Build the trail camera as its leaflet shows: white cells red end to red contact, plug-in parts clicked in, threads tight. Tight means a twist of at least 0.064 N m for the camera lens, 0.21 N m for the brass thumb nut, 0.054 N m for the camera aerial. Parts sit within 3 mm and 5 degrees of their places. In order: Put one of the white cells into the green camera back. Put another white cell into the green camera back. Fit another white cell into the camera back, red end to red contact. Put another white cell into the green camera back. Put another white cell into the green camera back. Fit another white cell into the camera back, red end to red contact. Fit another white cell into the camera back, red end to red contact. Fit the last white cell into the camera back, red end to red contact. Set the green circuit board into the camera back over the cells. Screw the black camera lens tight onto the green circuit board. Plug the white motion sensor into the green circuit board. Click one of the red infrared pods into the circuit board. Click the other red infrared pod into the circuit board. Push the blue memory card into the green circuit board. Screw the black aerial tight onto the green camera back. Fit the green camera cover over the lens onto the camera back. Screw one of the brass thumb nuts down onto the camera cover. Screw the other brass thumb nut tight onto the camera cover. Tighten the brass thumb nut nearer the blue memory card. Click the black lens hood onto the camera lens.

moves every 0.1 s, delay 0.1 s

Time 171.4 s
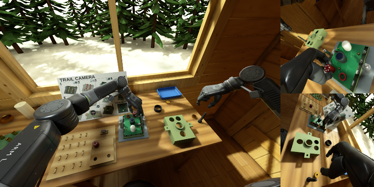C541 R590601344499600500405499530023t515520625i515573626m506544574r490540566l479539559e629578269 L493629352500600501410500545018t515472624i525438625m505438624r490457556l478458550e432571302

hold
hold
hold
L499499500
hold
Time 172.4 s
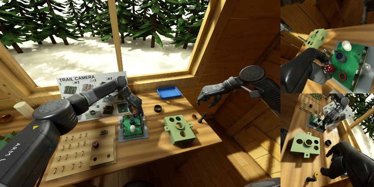C541 R590601344499600500405499530023t515520625i515573626m506544574r490540566l479539559e629578269 L493629351500600500410500544018t515472624i525438625m505438624r490457556l478458550e431571301

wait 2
L499500499t501485496i498507498m500506498
L499502499500499500500t500501500i500501500m500501500
Li500499500m500499500
L499501499t500501500i500498500m500498500
L499497499t500501500i500498500m500498500
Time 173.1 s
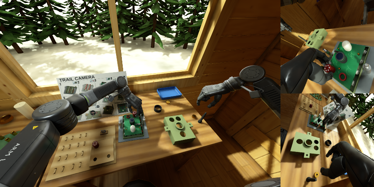C541 R590601344499600500405499530023t515520625i515573626m506544574r490540566l479539559e629578269 L493629351500600500410500544022t515474624i525437626m505437625r490457556l478458550e431571301

L499492499499501500500t500502500i500497500m500497500
L499488499t500506500i500492500m500493500r500500503l500501503
L500487498500500500500t500505500m501493500r500501504
L500488498t500503501i499495500r500502507l501502506
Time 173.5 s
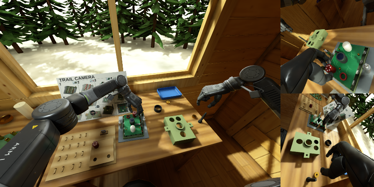C541 R590601343499600500405499530023t515520625i515573626m506544574r490540566l479539559e629578268 L493627351500600499410500544029t515477624i525432626m505433625r490458556l478459551e431570301

L499489499l500501503
L499492499r500500503
Lt500499500r500500502l500500502
Lr500500502
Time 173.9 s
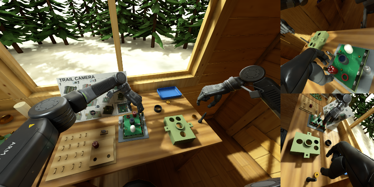C541 R590601343499600500405499530023t515520625i515573626m506544574r490540566l479539559e629578268 L493623351500600500410500544037t515480625i524428626m506428625r490459563l478460556e430568301

Lr500500502
Lt500496500i500503500m500502501r500500502l501501502
L500499499t500494500i500506500m500504501
L501499498t500494500m500505500
L501499498t500494500i500506500m500506500
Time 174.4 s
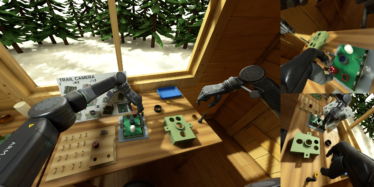C541 R590601343499600500405499530023t515520625i515573626m506544574r490540566l479539559e629578268 L493623351500600500410500544031t515476625i524431626m506430626r490459566l479461559e430568301

Lt500495500i500506500m500506500
Lt500495500i500506500m500505500
Lt500495500i500506500m500506500
Lt500495500i500506500m500506500
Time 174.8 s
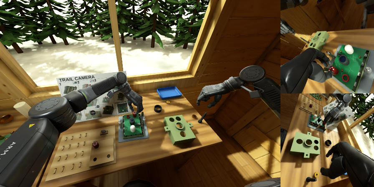C541 R590601343499600500405499530023t515520625i515573626m506544574r490540566l479539559e629578268 L493623351500600500410500544016t515469625i524438626m506437626r490459566l479461559e431568301

Lt500495500i500506500m500506500
Lt500494500i500506500m500506500
Lt500494500i500506500m500506500
L499501499t500494499m500505499
